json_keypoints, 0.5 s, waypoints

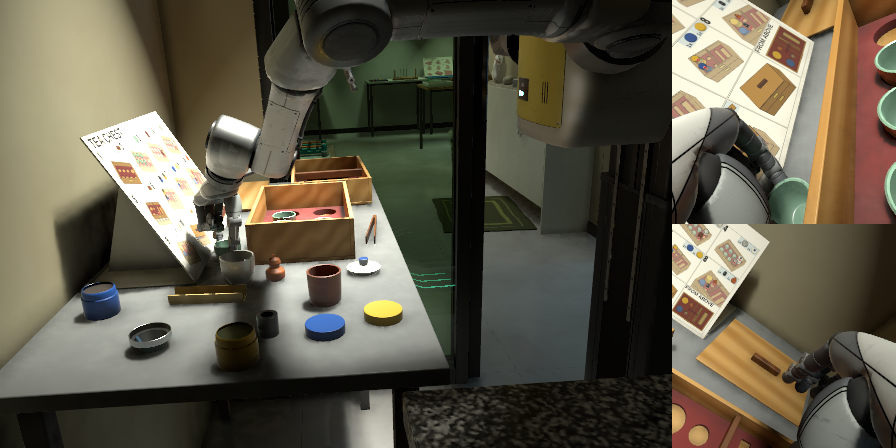R 487 -492 284, 0 0 -100, 100 0 0, 104, tips 9 -10 133, 25 112 135, 7 113 135, -11 113 131. L 703 -8 36, 0 0 -100, -59 81 0, 29, tips 13 -17 134, 17 -78 135, 7 -47 77, -11 -43 68. Base. Camera 489 986 372, 0 -95 -30, -100 1 -5
{"right": {"points": [487.1, -492.0, 404.1, 424.9, -491.8, 284.2, 548.6, -491.8, 283.9], "thumb": [8.8, -10.0, 133.1], "index": [24.9, 112.3, 134.9], "middle": [6.5, 112.7, 135.3], "ring": [-11.4, 113.1, 131.3]}, "left": {"points": [703.3, -8.0, 156.3, 688.6, 11.9, 36.3, 717.9, -28.0, 36.3], "thumb": [13.1, -17.0, 134.0], "index": [16.5, -78.4, 135.1], "middle": [6.8, -46.9, 76.7], "ring": [-10.7, -43.5, 68.0]}, "base": [0.0, 0.0, 0.000]}

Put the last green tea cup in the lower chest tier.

{"right": {"points": [486.7, -492.3, 403.9, 424.7, -492.3, 283.9, 548.4, -492.2, 283.8], "thumb": [8.8, -9.9, 133.1], "index": [24.9, 112.2, 134.9], "ring": [-11.4, 113.1, 131.4]}, "left": {"points": [692.6, -18.2, 226.3, 682.7, -3.9, 106.3, 703.4, -31.9, 106.3], "thumb": [14.0, -30.6, 131.9], "index": [17.5, -65.4, 133.1], "middle": [6.9, -46.9, 70.7], "ring": [-10.6, -44.6, 63.0]}, "base": [-0.2, 0.0, -0.001]}
